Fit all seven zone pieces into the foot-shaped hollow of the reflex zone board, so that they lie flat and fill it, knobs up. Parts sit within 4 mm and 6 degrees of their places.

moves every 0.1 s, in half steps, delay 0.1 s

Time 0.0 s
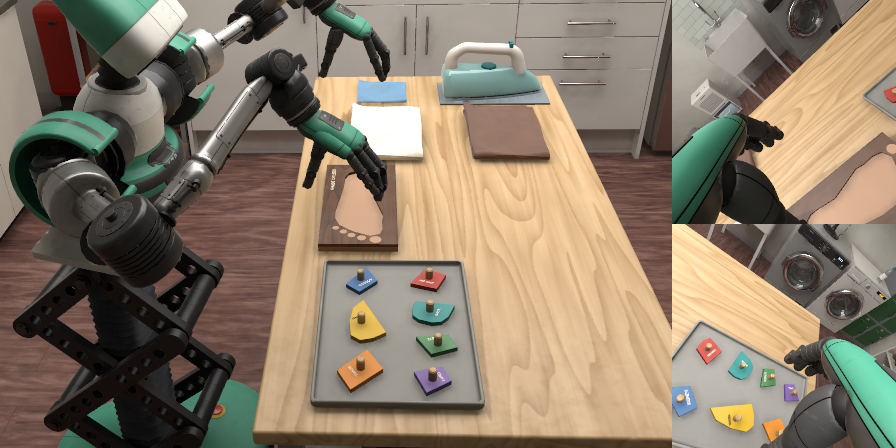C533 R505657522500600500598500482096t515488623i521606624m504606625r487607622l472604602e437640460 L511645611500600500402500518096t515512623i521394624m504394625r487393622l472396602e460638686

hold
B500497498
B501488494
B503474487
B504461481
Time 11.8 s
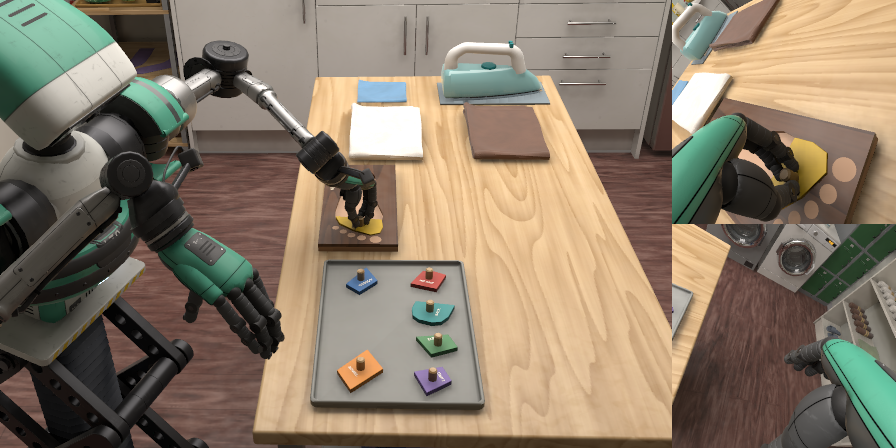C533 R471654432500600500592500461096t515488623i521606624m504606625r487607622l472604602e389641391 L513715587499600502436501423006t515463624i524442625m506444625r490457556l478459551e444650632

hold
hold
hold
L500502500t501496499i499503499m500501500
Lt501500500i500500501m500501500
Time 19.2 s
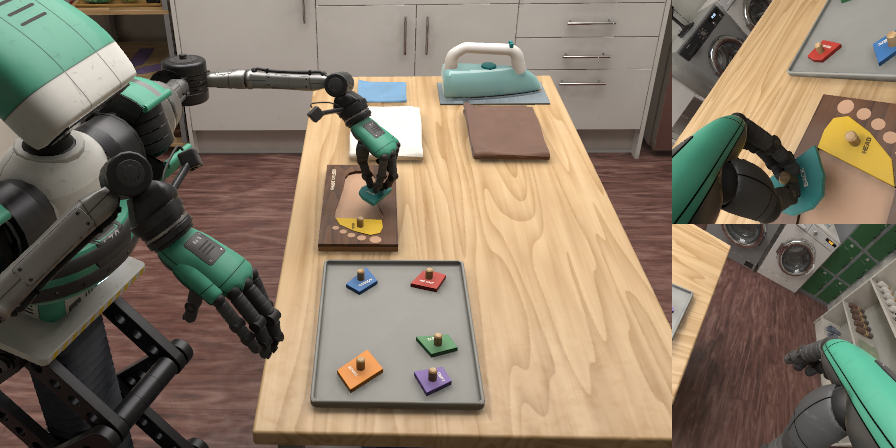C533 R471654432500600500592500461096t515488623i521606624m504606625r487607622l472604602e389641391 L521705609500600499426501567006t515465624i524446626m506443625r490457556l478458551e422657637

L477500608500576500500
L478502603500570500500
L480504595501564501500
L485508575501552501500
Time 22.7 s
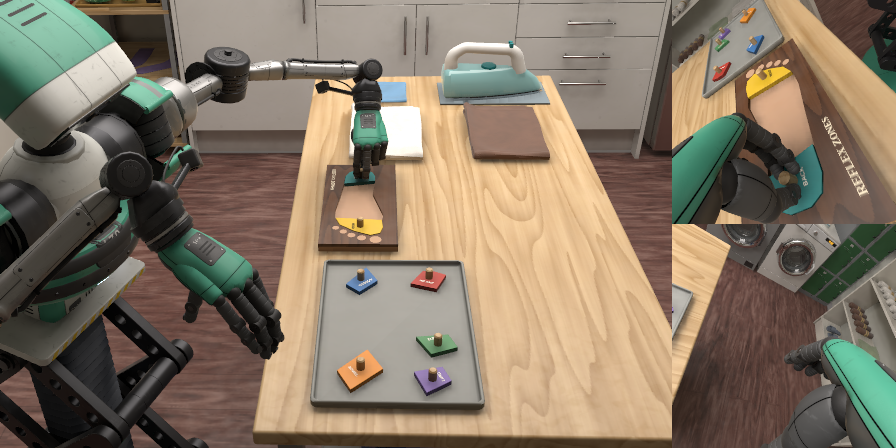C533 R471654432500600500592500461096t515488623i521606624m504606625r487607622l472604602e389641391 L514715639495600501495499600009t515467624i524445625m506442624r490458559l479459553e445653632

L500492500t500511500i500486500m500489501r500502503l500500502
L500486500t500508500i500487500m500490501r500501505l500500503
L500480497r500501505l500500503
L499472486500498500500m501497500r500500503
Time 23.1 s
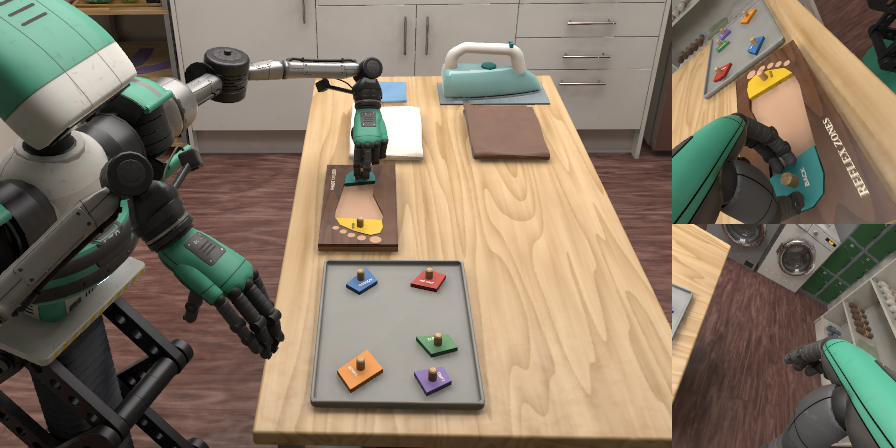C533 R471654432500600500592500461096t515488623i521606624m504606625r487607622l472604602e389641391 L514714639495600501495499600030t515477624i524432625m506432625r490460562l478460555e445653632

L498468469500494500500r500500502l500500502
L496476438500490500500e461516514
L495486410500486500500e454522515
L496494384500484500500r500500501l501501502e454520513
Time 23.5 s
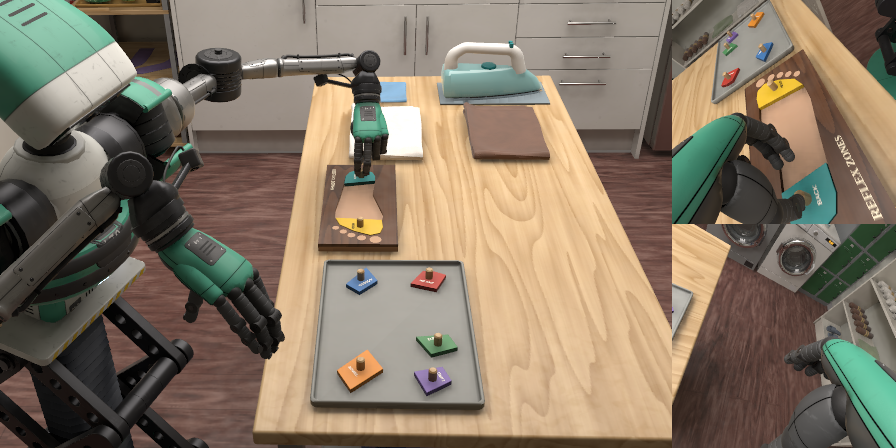C533 R471654432500600500592500461096t515488623i521606624m504606625r487607622l472604602e389641391 L514709633495600501491499600034t515478624i524429625m507429625r490460565l478460558e440654634

L496496368499480499500e459516510
L494498359499478499500l500501501
L494498359499478499500
L494500359499478499500
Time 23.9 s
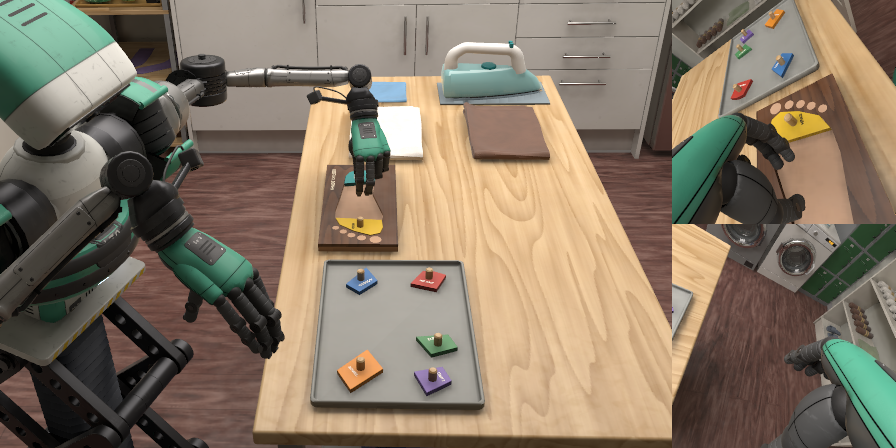C533 R471654432500600500592500461096t515488623i521606624m504606625r487607622l472604602e389641391 L514708608496600501479498598034t515478624i524429625m507429625r490460566l479461560e432657636

L494500359499478499500
L494500359499478499500
L494500359499478499500
L494500359499478499500e544490486
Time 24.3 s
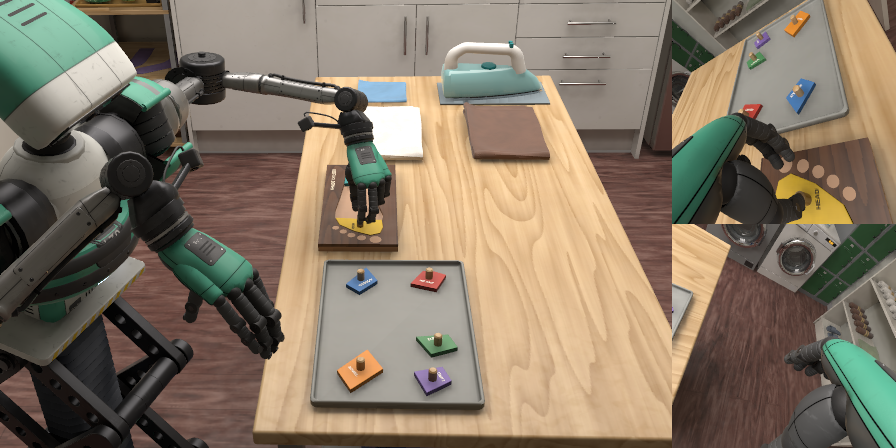C533 R471654432500600500592500461096t515488623i521606624m504606625r487607622l472604602e389641391 L513708580497600501464498593034t515478624i524429625m507429625r490460566l478461560e433655636

L494500359499478499500
L496500360500478497500
L496502360500480497500
L496502360500480497500
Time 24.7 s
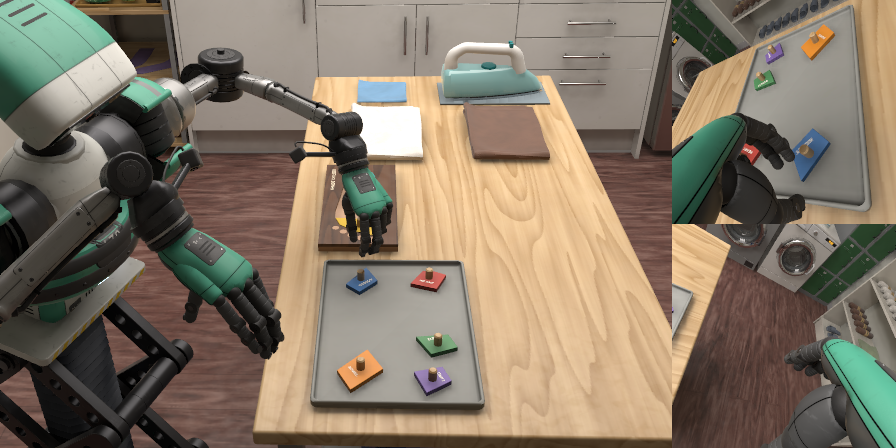C533 R471654432500600500592500461096t515488623i521606624m504606625r487607622l472604602e389641391 L513708552498600500451498587034t515478624i524429625m507429625r490460566l478461560e444652632

L496502360499478499500
L497500358500478497500e603470420
L497502358500478497500e602468403
L499500360500478497500e595470389
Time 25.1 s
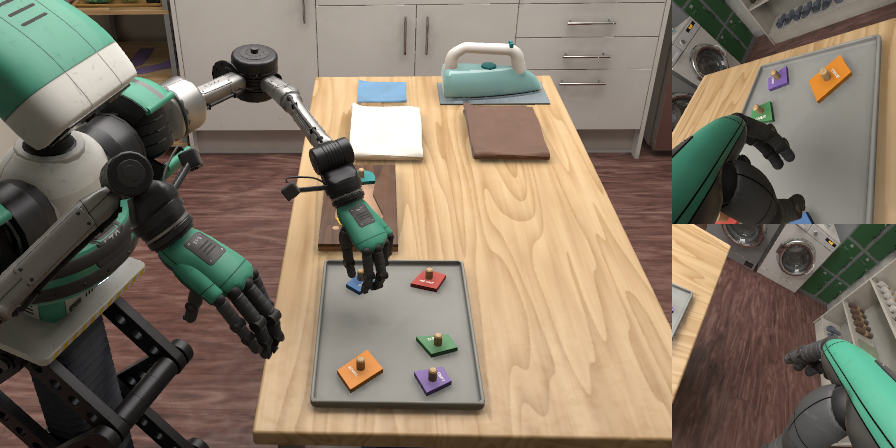C533 R471654432500600500592500461096t515488623i521606624m504606625r487607622l472604602e389641391 L512708524498600500439499579034t515478624i524429625m507429625r490460566l478461560e464647620

L496502363500478497500
L498504373500480497500
L498510388501482499500
L499514419501486499500
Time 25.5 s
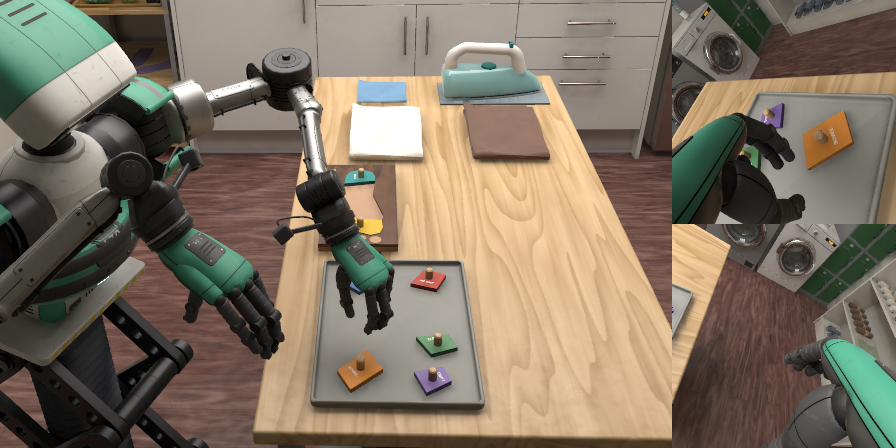C533 R471654432500600500592500461096t515488623i521606624m504606625r487607622l472604602e389641391 L512708497499600500428500570034t515478624i524429625m507429625r490460566l478461560e481643597

L498516448500492497500e519500445
L500512476
hold
L500500500
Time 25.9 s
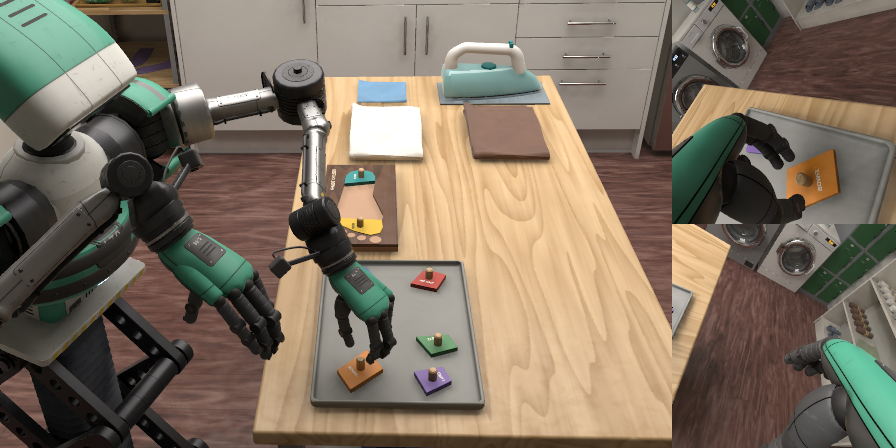C533 R471654432500600500592500461096t515488623i521606624m504606625r487607622l472604602e389641391 L512711484500600500424500565034t515478624i524429625m507429625r490460566l478461560e486643584

hold
hold
L499510499t500495500i500505500m500505500
L498520496
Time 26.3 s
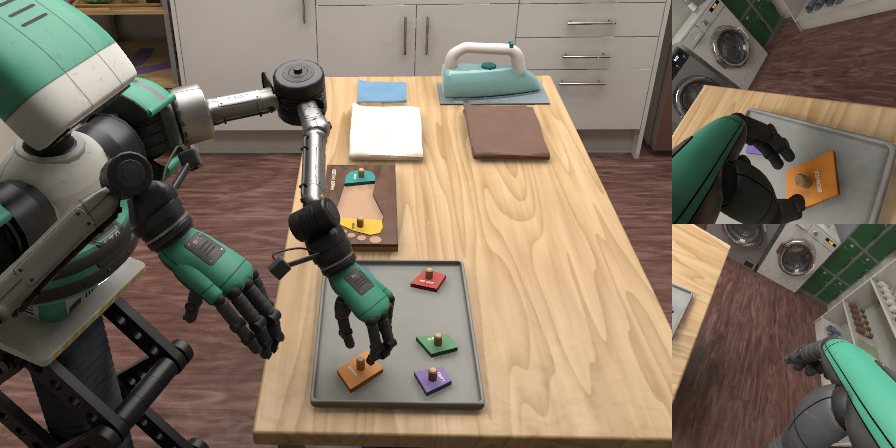C533 R471654432500600500592500461096t515488623i521606624m504606625r487607622l472604602e389641391 L512711484500600500424500565034t515478624i524429625m507429625r490460566l478461560e486643584

L498526496t500495500i500505500m500505500
L500524497t500496500i500505500m500505500
L500520500t500496500i500505500m500505500
L500514500t500496500i500505500m500505500
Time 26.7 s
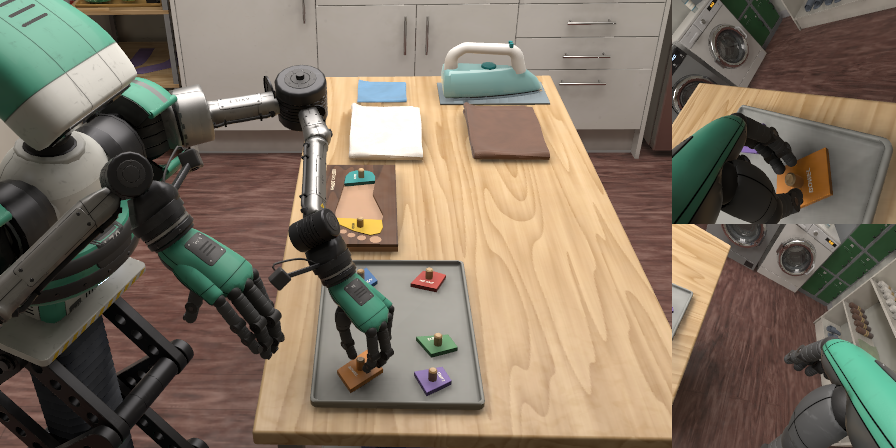C533 R471654432500600500592500461096t515488623i521606624m504606625r487607622l472604602e389641391 L511716484500600500424500565020t515471624i524436625m507436625r490460566l478461560e487645583

Lt500496500i500505500m500505500
Lt500496500i500505500m500505500
Lt500495500i500504500m500504500
Lt500495500
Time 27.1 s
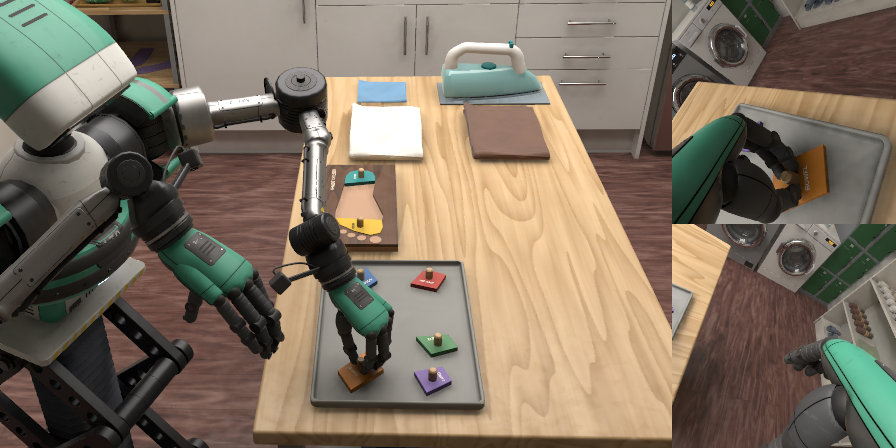C533 R471654432500600500592500461096t515488623i521606624m504606625r487607622l472604602e389641391 L511717484500600500424500565010t515467624i524442626m507443626r490460566l478461560e487646583

Lt500498499i499502499m500501499
Lt500494497i499504498m499503498r500500498l501500498
Lt501492497i499505498m499504498r500500497
Ll501500497
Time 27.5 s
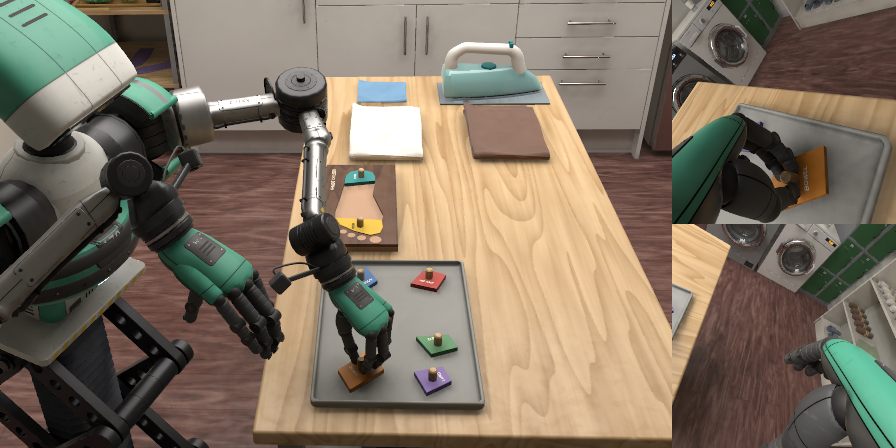C533 R471654432500600500592500461096t515488623i521606624m504606625r487607622l472604602e389641391 L511717484500600500424500565007t515465624i524443625m506444625r490460565l479461559e487646583

Lr500500497
Lr500500497l501500497
hold
L500492500r500500497l500500498
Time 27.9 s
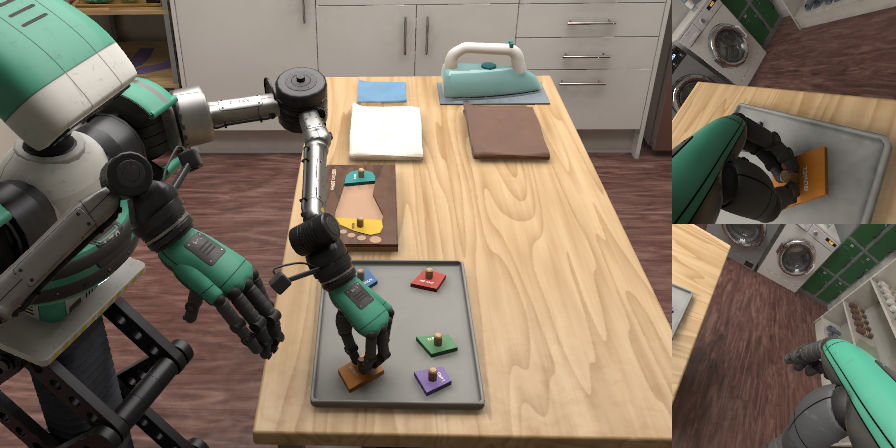C533 R471654432500600500592500461096t515488623i521606624m504606625r487607622l472604602e389641391 L511717484500600500424500565006t515465624i524443625m506445624r491460561l480461555e487646583

L500480500l500500498
L501466508r499500497l500500498
L500456521500502500500
L500454548500504500500e482478551
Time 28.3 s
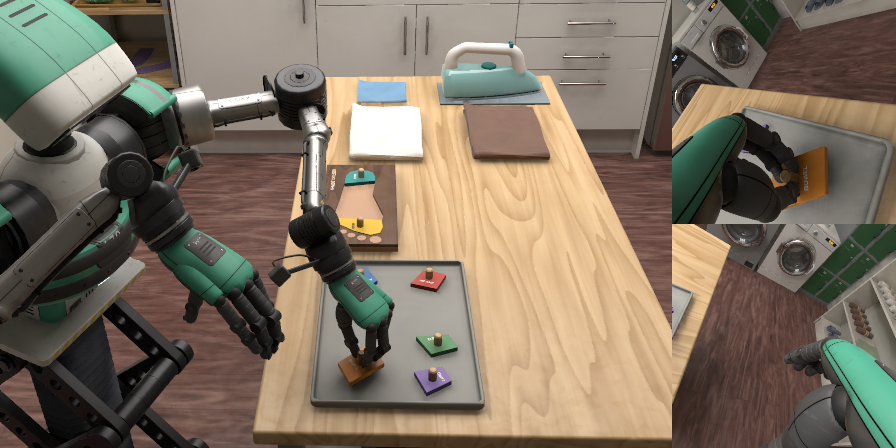C533 R471654432500600500592500461096t515488623i521606624m504606625r487607622l472604602e389641391 L512713485500600500424500565006t515465624i524443625m506445624r490460558l479461553e486645584

L500460578499508501500i498505498m500501499r500499499l500499499e468482578
L501472608500512503500
L502484627500514503500
L501494637500516500500m500501500r500499499l500499499
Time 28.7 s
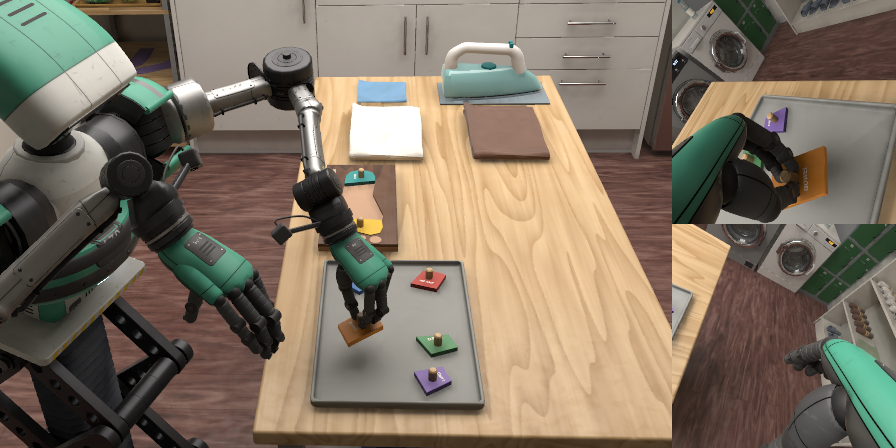C533 R471654432500600500592500461096t515488623i521606624m504606625r487607622l472604602e389641391 L512705501500600500428500570006t515465624i524443625m506445624r490459557l479460552e480642599

L501498643500516500500
L501500643499516501500
L503500642500516503500r499498499l500499500
L503500642500516503500
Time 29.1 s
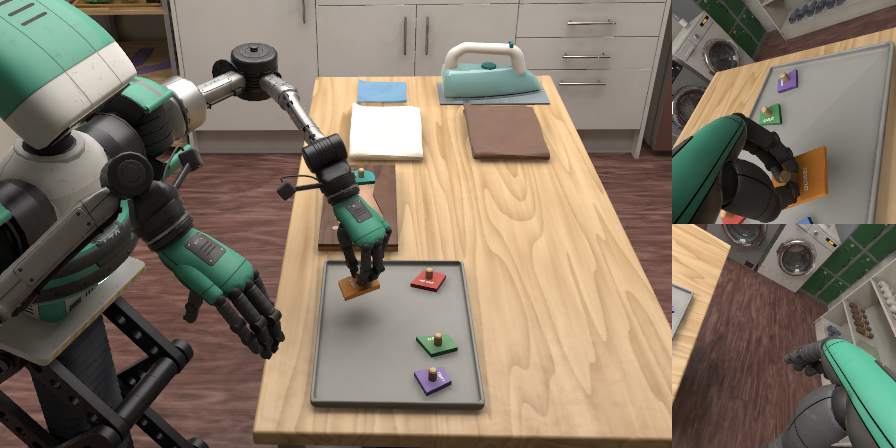C533 R471654432500600500592500461096t515488623i521606624m504606625r487607622l472604602e389641391 L512705530500600499436501577006t515465624i524443625m506445625r490459556l478459551e461647622

L503500642501516501500e391532553
L503500642500516500500e399534541
L504500643499516501500e413532529
L504500643500516503500e423526520
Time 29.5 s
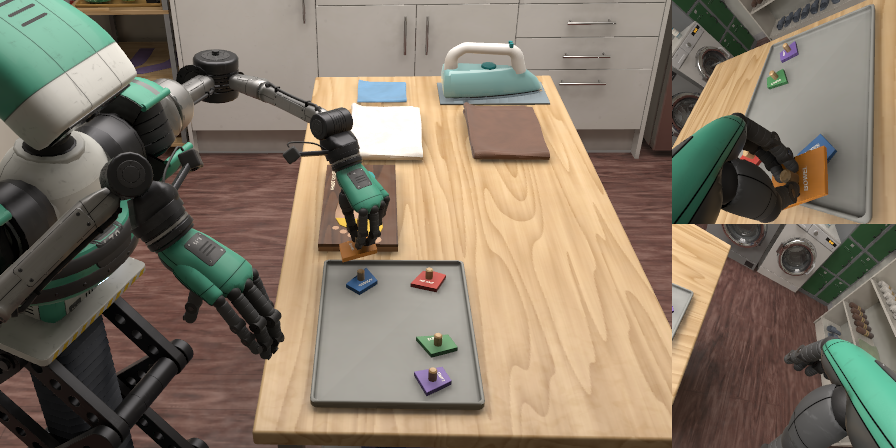C533 R471654432500600500592500461096t515488623i521606624m504606625r487607622l472604602e389641391 L512705558500600499444501583006t515465624i523443625m506445625r489457556l478458551e440654634

L503502644501516501500
L504500643500516500500
L504502646501516501500
L506500644501516501500e486510501
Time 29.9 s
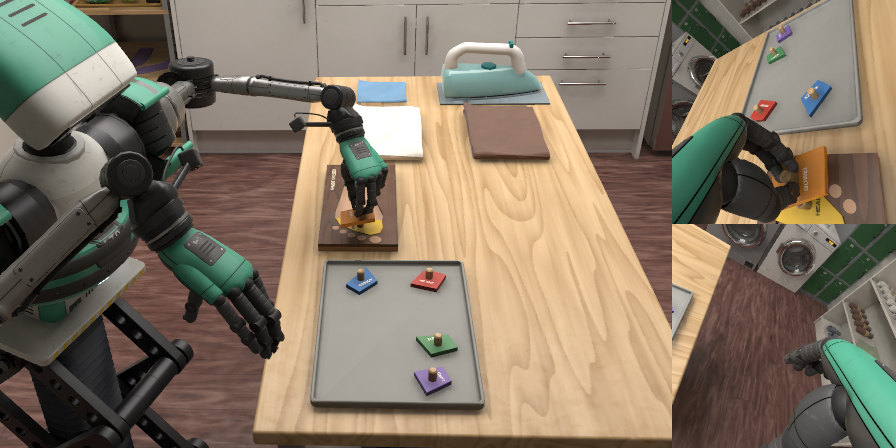C533 R471654432500600500592500461096t515488623i521606624m504606625r487607622l472604602e389641391 L513705586500600499453501588006t515465624i523443625m506445625r489457556l478458551e426658637

L506500644501516501500e499510499
L505502639501514501500
L505504624501514501500
L503512599501512501500
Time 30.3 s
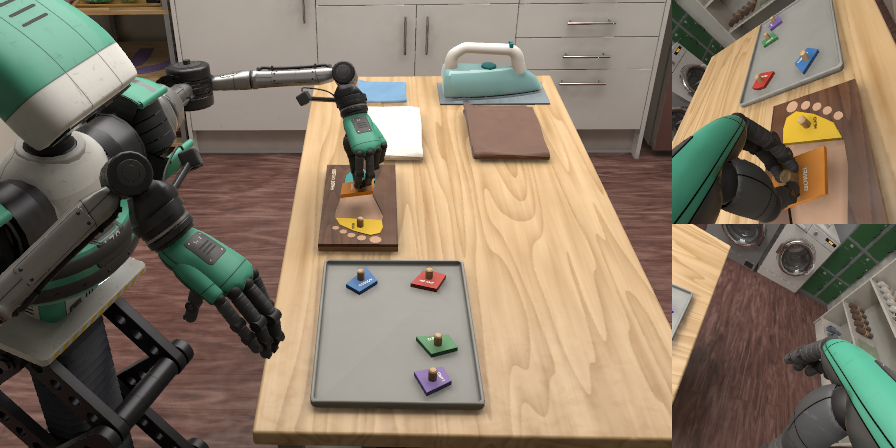C533 R471654432500600500592500461096t515488623i521606624m504606625r487607622l472604602e389641391 L513705614500600499463501593006t515465624i523443625m506445625r489457556l478458551e424660637

L501518568
L501524538501504501500
L500526516
L502520504
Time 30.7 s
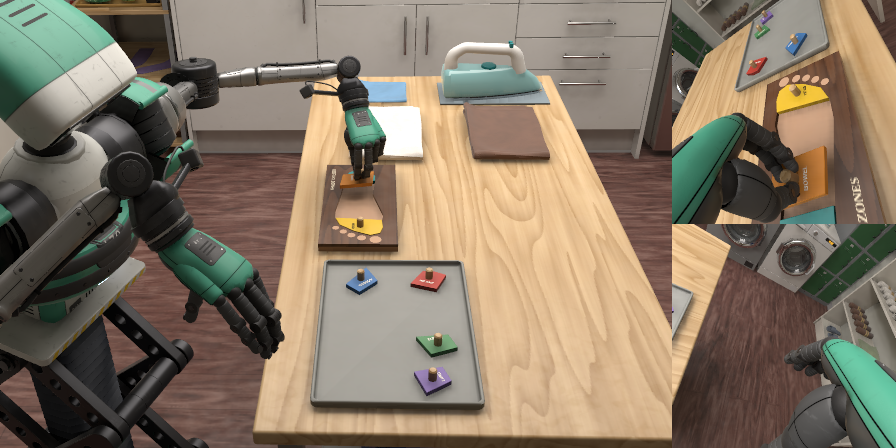C533 R471654432500600500592500461096t515488623i521606624m504606625r487607622l472604602e389641391 L513709626499600499467501595006t515465624i523443625m506445625r489457556l478458551e428659636

Lt500493498i499506498
L500502500
hold
hold
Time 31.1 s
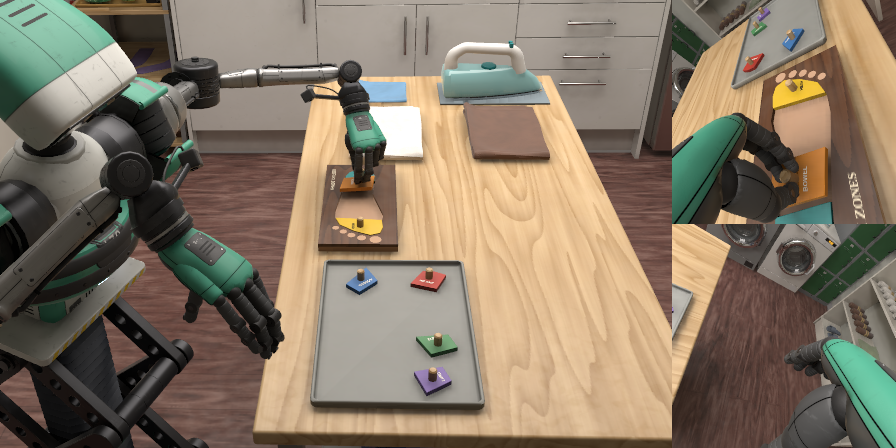C533 R471654432500600500592500461096t515488623i521606624m504606625r487607622l472604602e389641391 L513711626499600499467501595006t514465624i524443625m506445625r489457556l478458551e428659636

L500500500501496499500
L500504500503492497500
L500506500
L500508500
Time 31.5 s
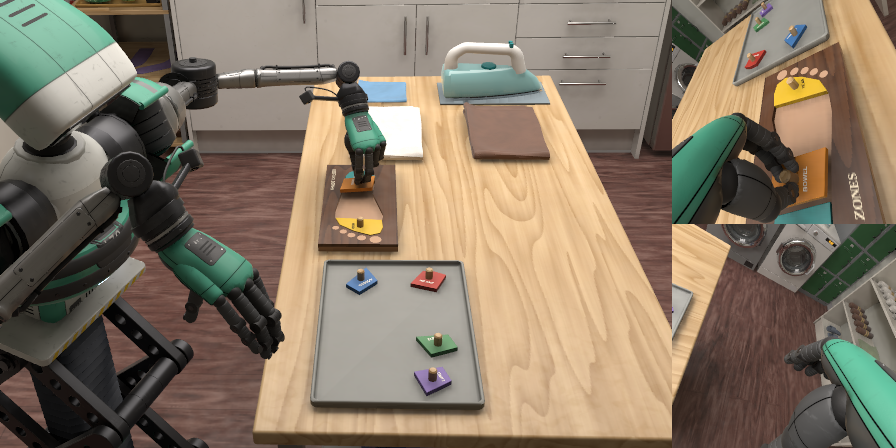C533 R471654432500600500592500461096t515488623i521606624m504606625r487607622l472604602e389641391 L513712627500600500464500593006t514465624i524443625m506445625r489457556l478458551e427659636

L500508500
L500510500
L500508500
L499506501
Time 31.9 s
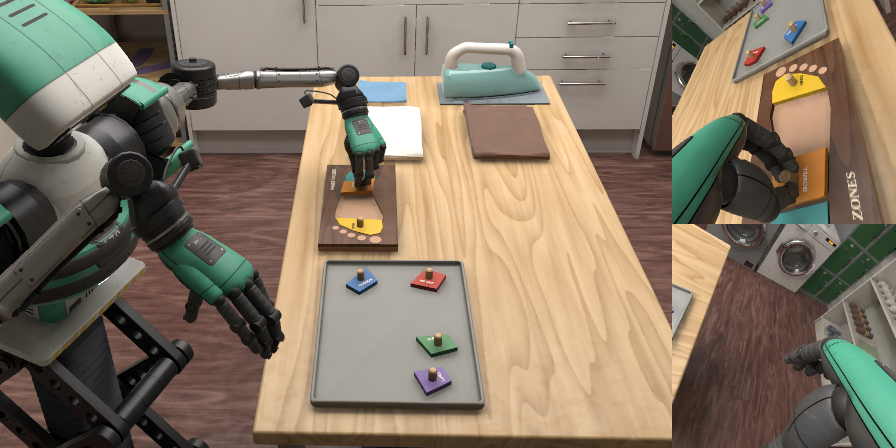C533 R471654432500600500592500461096t515488623i521606624m504606625r487607622l472604602e389641391 L513714627500600500464500593006t514465624i524443625m506445625r489457556l478458551e427659636

L500504503501502499500
L500504506
L502504504500502500500
L500504500
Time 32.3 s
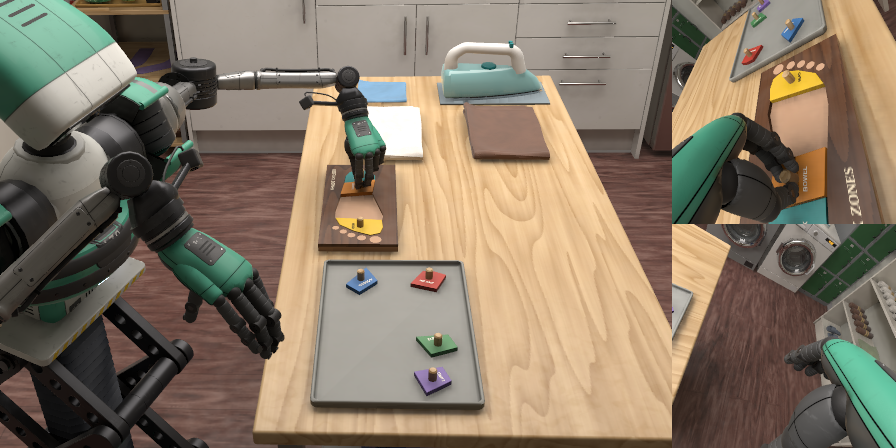C533 R471654432500600500592500461096t515488623i521606624m504606625r487607622l472604602e389641391 L513715627501600501465499594006t514465624i524443625m506445625r489457556l478458551e427659636

hold
hold
Lt502493498m501501500
hold
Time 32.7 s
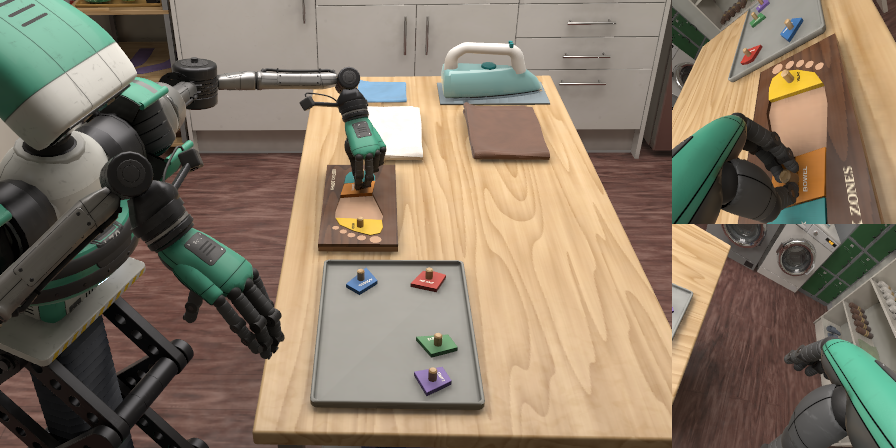C533 R471654432500600500592500461096t515488623i521606624m504606625r487607622l472604602e389641391 L513715627500600500465500594006t514465624i524443625m506445625r489457556l478458551e427659636

hold
L500500500t501497499i499503499m500501500
L500502500t499500500i499500500m499500500
Lt500501500i500499500m499499500
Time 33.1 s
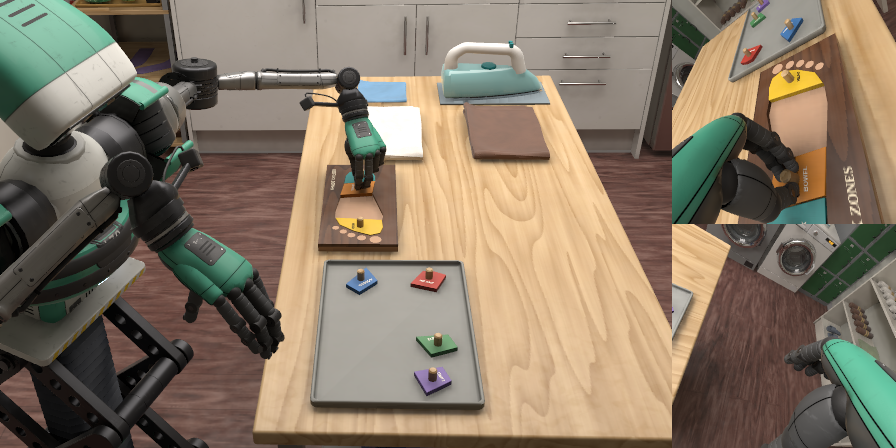C533 R471654432500600500592500461096t515488623i521606624m504606625r487607622l472604602e389641391 L513715627500600500465500594006t514465624i524443625m506445625r489457556l478458551e427659636

Lt500501500i500498500m500498500
L499500501t500502500i500498500m500497500
Lt500503500i500497500m500497500
L500496500t500510500i500490500m500490500r500501504l501502502
L500492500t501515500i500488500m500487500l500501503
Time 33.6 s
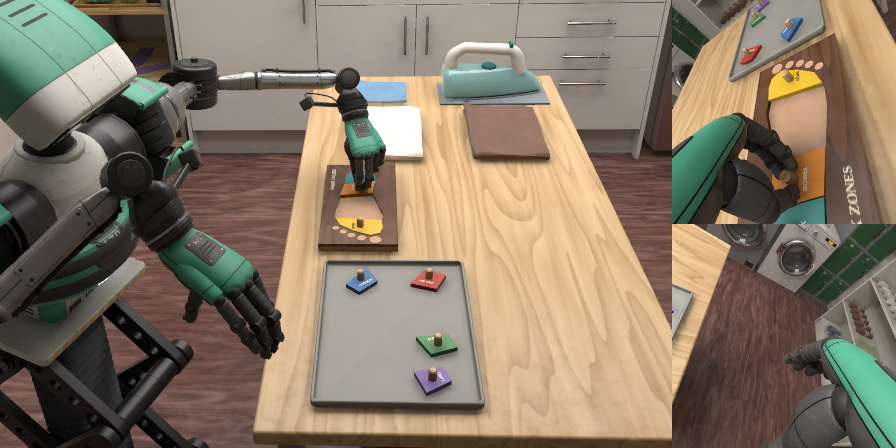C533 R471654432500600500592500461096t515488623i521606624m504606625r487607622l472604602e389641391 L513715627500600501465500594013t514468624i524439625m506441625r489457556l478458551e427659636

L500486500t501511500i500491500r500502507l501502505
L500480497t501503500l500501504
L502472489r500499503l500500502
L505468473r500500502l500500502e503502500
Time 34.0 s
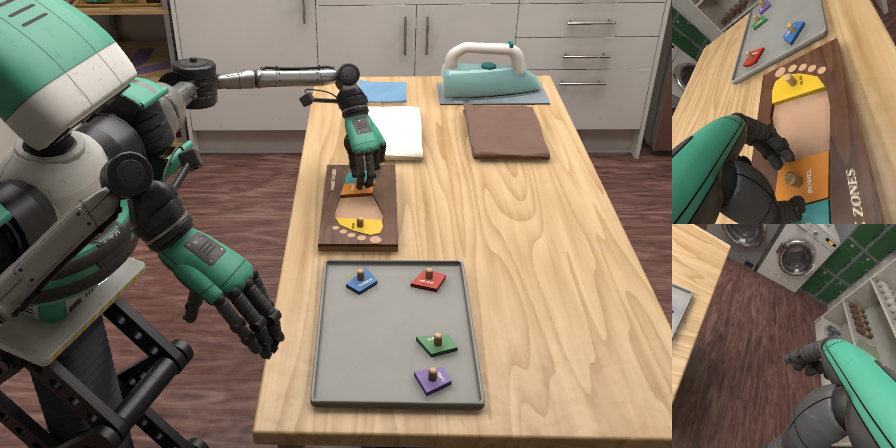C533 R471654432500600500592500461096t515488623i521606624m504606625r487607622l472604602e389641391 L513712627500600500465500594036t515479624i524429625m506429625r490459563l478460556e427659636

L512476444r500500502e504506498
L519484415r500501502l501500502
L525492391
L527496379l501500501
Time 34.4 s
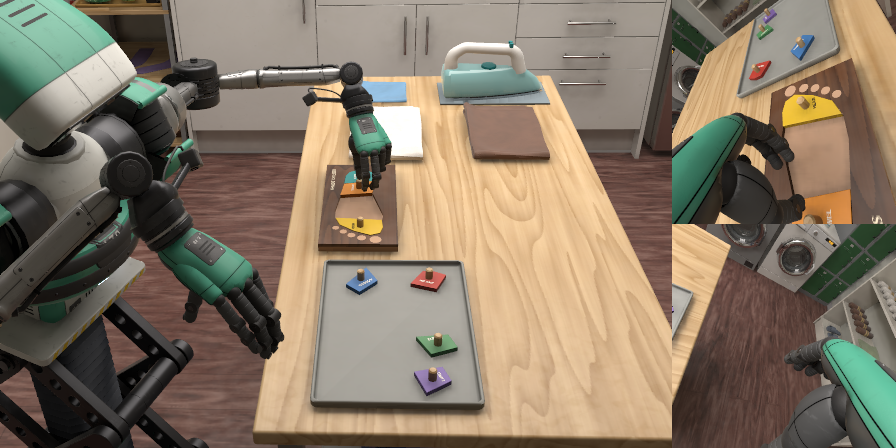C533 R471654432500600500592500461096t515488623i521606624m504606625r487607622l472604602e389641391 L517708614500600501465500594035t515478624i524429625m506429625r490459565l478460558e428659636

L528500372
L528500372l500501501
L529500371500500500500
L529500371
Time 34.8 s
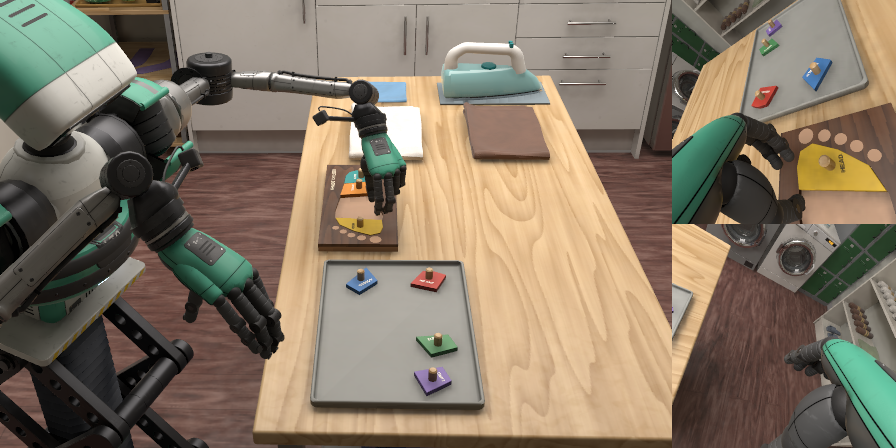C533 R471654432500600500592500461096t515488623i521606624m504606625r487607622l472604602e389641391 L523708589500600501465499594035t515478624i524429625m506429625r490460566l479461559e436656635

L529498371
L529498371
L529498371
L529500371e582470450
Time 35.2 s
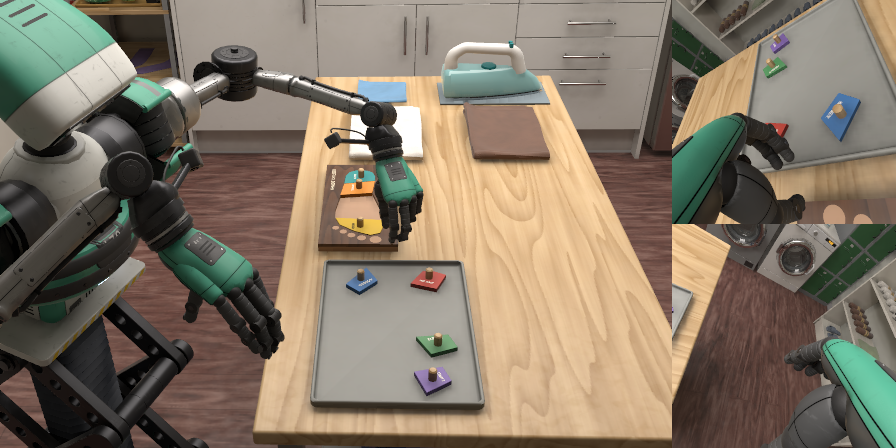C533 R471654432500600500592500461096t515488623i521606624m504606625r487607622l472604602e389641391 L529708563500600501466499594035t515478624i524429625m506429625r490460566l478461560e450651629

L531498372
L532496373499500499500
L531500372
L532498371
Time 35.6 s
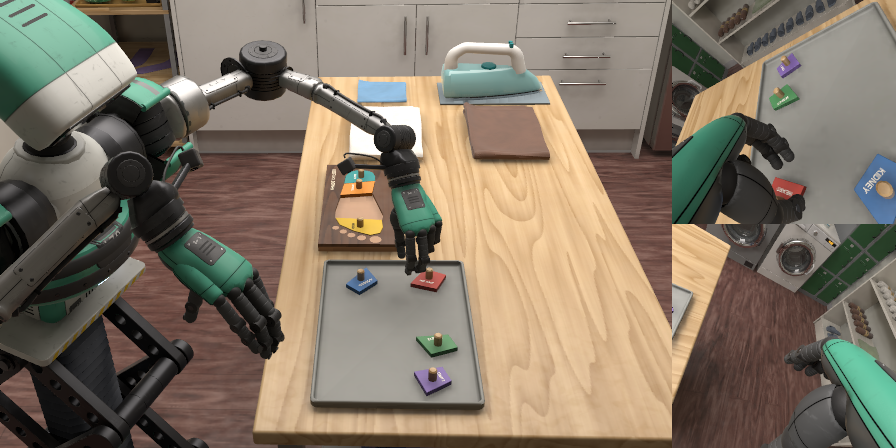C533 R471654432500600500592500461096t515488623i521606624m504606625r487607622l472604602e389641391 L535708537499600501466499594035t515478624i524429625m506429625r490460566l478461560e466645618

L532498371e568478402
L531498372
L528502384500500497500
L524510398
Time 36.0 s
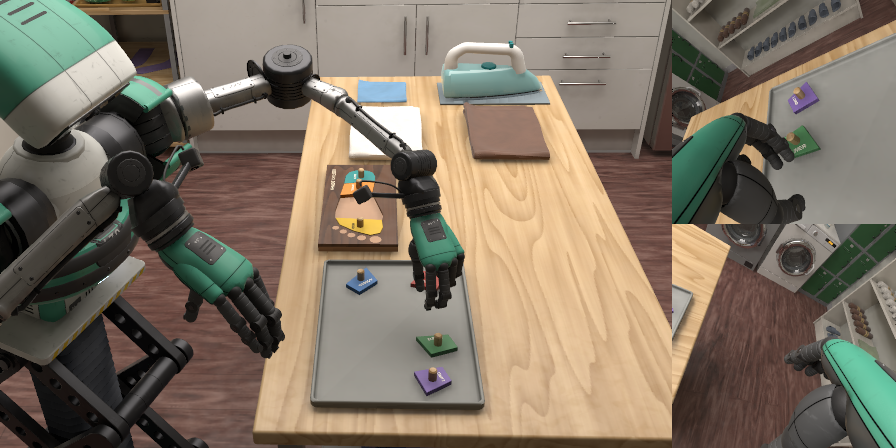C533 R471654432500600500592500461096t515488623i521606624m504606625r487607622l472604602e389641391 L541708511499600500466499594035t515478624i524429625m506429625r490460566l478461560e480641599

L520512427
L513514455
L506510481
L502502494
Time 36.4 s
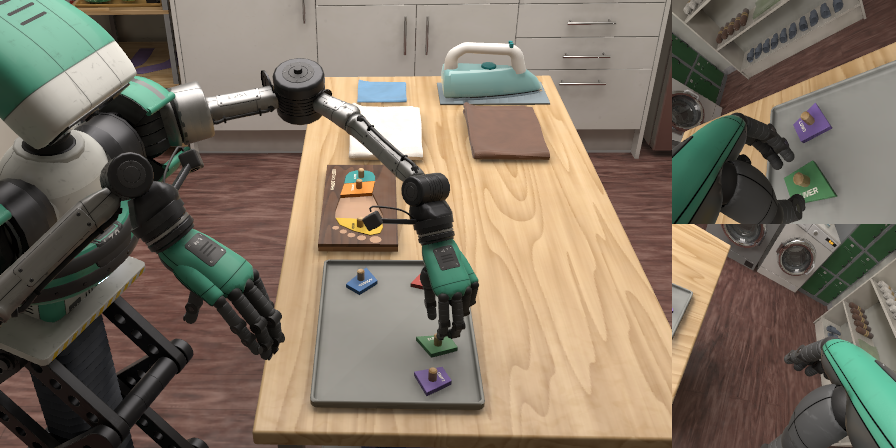C533 R471654432500600500592500461096t515488623i521606624m504606625r487607622l472604602e389641391 L544711498499600500466499594035t515478624i524428625m506429625r490460566l478461560e486643585

hold
hold
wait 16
L501510499t500497500i500503500m500503500
L500520497t500496500i500504500m500505500
